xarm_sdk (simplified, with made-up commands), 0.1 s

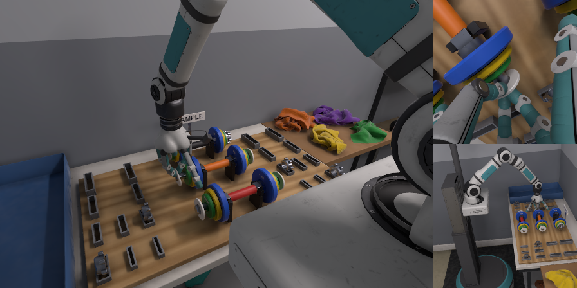R 591 143 112, 0 -1 -100, -1 100 0, 1, tips 0 -7 145, 100 -32 140, 5 7 147, -6 7 147, -94 -30 144. Base. Camera -9 324 561, 76 -41 -50, -46 -89 1
arm.set_servo_cartesian([591.1, 142.8, 112.0, -179.7, -0.2, -179.6])
arm.set_gripper_position(3)
arm.move_thumb(0.0, -7.0, 144.8)
arm.move_index(99.8, -32.5, 140.1)
arm.move_middle(5.4, 7.1, 147.3)
arm.move_ring(-5.5, 7.1, 147.3)
arm.move_little(-93.8, -30.2, 143.6)
base.move(0.0, 0.0, 0.0)

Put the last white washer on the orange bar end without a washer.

arm.set_servo_cartesian([591.4, 139.4, 111.4, -174.1, -0.3, -179.6])
arm.set_gripper_position(141)
arm.move_thumb(0.0, 20.1, 122.0)
arm.move_index(100.4, -32.7, 139.7)
arm.move_middle(-12.3, -16.7, 123.9)
arm.move_ring(12.4, -18.2, 123.5)
arm.move_little(-93.7, -30.1, 143.7)
